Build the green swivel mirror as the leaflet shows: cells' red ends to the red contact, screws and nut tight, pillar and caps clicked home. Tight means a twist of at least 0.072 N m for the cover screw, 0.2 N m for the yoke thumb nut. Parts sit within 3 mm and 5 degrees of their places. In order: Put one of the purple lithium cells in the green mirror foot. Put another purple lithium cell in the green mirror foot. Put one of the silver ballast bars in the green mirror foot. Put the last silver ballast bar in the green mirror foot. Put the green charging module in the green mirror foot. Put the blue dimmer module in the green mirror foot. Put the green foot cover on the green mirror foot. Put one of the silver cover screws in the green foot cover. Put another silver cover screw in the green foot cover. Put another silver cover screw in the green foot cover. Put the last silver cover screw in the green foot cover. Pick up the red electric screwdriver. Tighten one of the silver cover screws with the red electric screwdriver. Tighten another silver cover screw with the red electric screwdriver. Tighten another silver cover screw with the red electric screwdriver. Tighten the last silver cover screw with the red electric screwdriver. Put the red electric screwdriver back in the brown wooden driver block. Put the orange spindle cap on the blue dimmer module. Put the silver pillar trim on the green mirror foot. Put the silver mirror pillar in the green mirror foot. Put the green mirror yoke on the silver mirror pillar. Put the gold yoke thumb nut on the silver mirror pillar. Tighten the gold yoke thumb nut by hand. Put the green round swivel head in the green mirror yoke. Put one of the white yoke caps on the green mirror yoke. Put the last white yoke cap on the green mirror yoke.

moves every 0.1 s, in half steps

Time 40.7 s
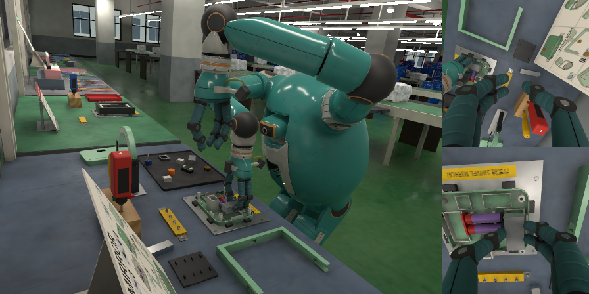C518 R521605444500600500551500414024t500478645i512519646m488519646e501537516 L498548402499600500435499424020t500519646i512482646m488482647e570507394

R502520500
R500518500
R500514500
hold
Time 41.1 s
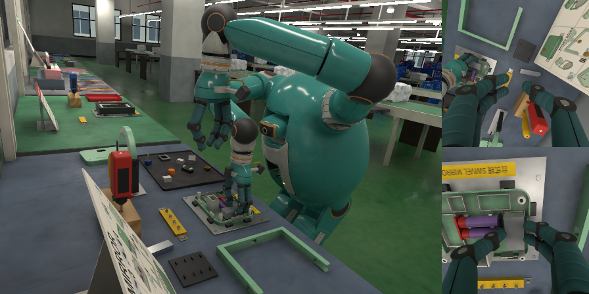C518 R521609444500600500551500414024t500478645i512519646m488519646e502540516 L498548402499600500435499424020t500519646i512482646m488482647e570507394

hold
R500500500
hold
Li500500501
Lt500508503i500492503m500492502
Lt500526505i500479504m500475504
Lt500542503i500459503m500463504
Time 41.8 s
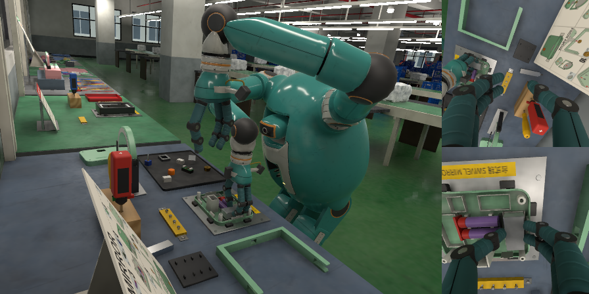C518 R521609444500600500551500414024t500478645i512519646m488519646e502540516 L498548402499600500435499424049t500535650i512469650m488468651e570507394

Lt500546497i500460500m500462500
Lt500530495i500465496m500471496
Lt500515496i500479495m500478495
Lt500506498
